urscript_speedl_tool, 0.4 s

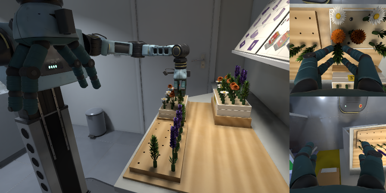R -152 66 259, 0 100 0, 42 0 91, 112, tips 19 -66 131, 19 66 131, -19 66 131, -19 -66 131. L 176 252 775, 0 100 0, 33 0 94, 18, tips 19 18 131, 19 -17 130, -19 -16 130, -19 17 131. Base. Camera 413, -2 32 95, 100 6 0

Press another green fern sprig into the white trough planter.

speedl(in_tool([0.001, 0.000, 0.000, 0.00, 0.00, 0.00]), a=5) # right
rq_move(0) # right
set_thumb([0.000, 0.000, 0.000]) # right
set_index([0.000, 0.000, 0.000]) # right
set_middle([0.000, 0.000, 0.000]) # right
set_ring([0.000, 0.000, 0.000]) # right
speedl(in_tool([-0.001, 0.001, -0.013, 0.00, 0.00, 0.00]), a=5) # left
rq_move(201) # left
set_thumb([0.002, 0.022, 0.004]) # left
set_index([-0.005, -0.027, 0.007]) # left
set_middle([-0.005, -0.031, 0.010]) # left
set_ring([-0.005, 0.031, 0.010]) # left
set_base([0.000, 0.000, 0.000])
